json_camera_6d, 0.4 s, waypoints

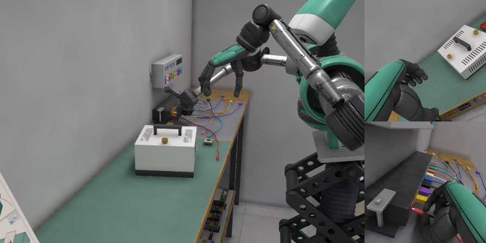R -24 -19 1756, -37 71 60, 31 -51 80, 0, tips 15 37 106, 18 56 110, 7 44 65, -10 41 58, -21 40 53. L 109 -82 1019, -1 95 30, 97 8 -22, 61, tips 15 -9 125, 21 -85 126, 4 -85 125, -12 -86 122, -27 -87 110. Base. Camera 538, 1 -95 -30
{"right": {"position": [-0.024, -0.019, 1.756], "rotation": [-0.875, -0.484, 0.028, 0.308, -0.510, 0.803], "gripper": 0.000, "thumb": [0.015, 0.037, 0.106], "index": [0.018, 0.056, 0.110], "middle": [0.007, 0.044, 0.065], "ring": [-0.010, 0.041, 0.058], "little": [-0.021, 0.040, 0.053]}, "left": {"position": [0.109, -0.082, 1.019], "rotation": [0.234, -0.292, 0.927, 0.972, 0.082, -0.220], "gripper": 0.061, "thumb": [0.015, -0.009, 0.125], "index": [0.021, -0.085, 0.126], "middle": [0.004, -0.085, 0.125], "ring": [-0.012, -0.086, 0.122], "little": [-0.027, -0.087, 0.110]}, "base": [0.000, 0.000, 0.000]}

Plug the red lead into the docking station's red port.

{"right": {"position": [-0.022, -0.018, 1.755], "rotation": [-0.876, -0.482, 0.023, 0.302, -0.510, 0.805], "gripper": 0.002, "thumb": [0.015, 0.033, 0.106], "index": [0.018, 0.059, 0.110], "middle": [0.007, 0.044, 0.068], "ring": [-0.010, 0.040, 0.059], "little": [-0.021, 0.040, 0.053]}, "left": {"position": [0.107, -0.081, 1.020], "rotation": [0.234, -0.292, 0.927, 0.972, 0.080, -0.220], "gripper": 0.061, "thumb": [0.015, -0.009, 0.125], "index": [0.021, -0.084, 0.126], "middle": [0.004, -0.084, 0.125], "ring": [-0.012, -0.086, 0.122], "little": [-0.027, -0.087, 0.109]}, "base": [0.000, 0.000, 0.001]}
